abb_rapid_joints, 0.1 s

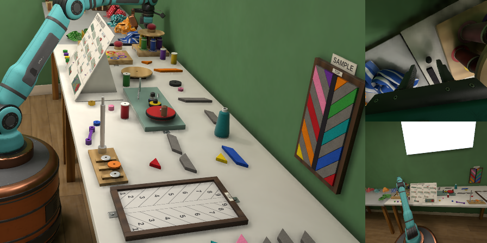R joints -14 35 59 0 85 -136, 967 224 51, 0 0 -100, -50 -87 0, 51. Base. Camera -467 -1918 690, 58 71 -41, 79 -60 8
MoveAbsJ [-13.9,35.1,59.5,0.1,85.0,-136.1], vmax, fine, tool0;
g_MoveTo 51.2;
Set_base [0.0,0.0,0.0];

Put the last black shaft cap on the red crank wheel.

MoveAbsJ [-13.9,35.2,59.7,0.1,84.8,-136.1], vmax, fine, tool0;
Set_base [-0.1,0.0,0.0];
